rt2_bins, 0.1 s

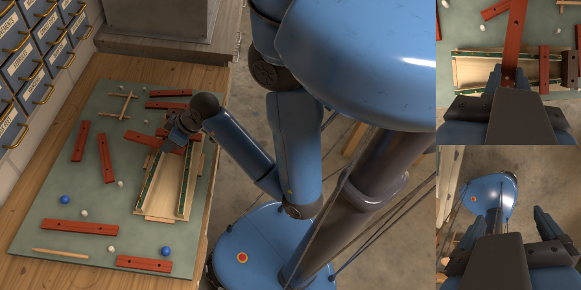R 195 -224 97, 0 0 -100, -7 -100 0, 94. L 331 320 174, 41 28 -87, 56 -83 0, 29. Base. Camera -205 588 930, 47 -40 -79, -61 -79 4

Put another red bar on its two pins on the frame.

0 128 128 128 128 128 128 0 121 122 115 129 128 139 255 128 128 128
